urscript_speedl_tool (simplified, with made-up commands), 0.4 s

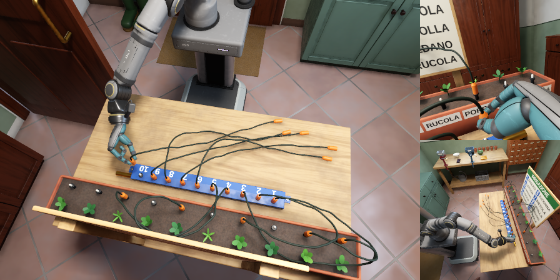R -281 766 288, 55 58 -59, -72 -2 -69, 2, tips 13 29 104, 13 50 106, 5 38 53. Base. Camera 892, -4 91 42, 100 4 0

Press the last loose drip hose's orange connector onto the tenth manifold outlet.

speedl(in_tool([-0.031, 0.010, 0.048, -0.02, -0.01, 0.00]), a=5)
rq_move(255)
set_thumb([0.000, 0.000, 0.000])
set_index([0.000, 0.000, 0.000])
set_middle([0.000, 0.000, 0.000])
set_base([0.000, 0.000, 0.000])
